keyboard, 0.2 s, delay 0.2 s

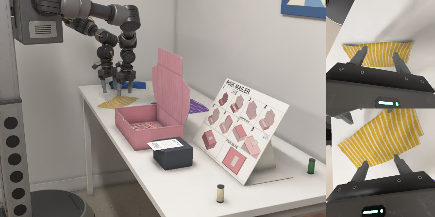R -208 566 2172, -11 99 8, 62 0 78, 72. L -295 567 2240, 11 99 -8, 62 0 79, 73. Base. Camera 1412, 0 29 96, 100 -1 0

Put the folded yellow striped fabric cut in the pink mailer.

R> f11 w5 q5 L> d2 f10 s5 q4 l1
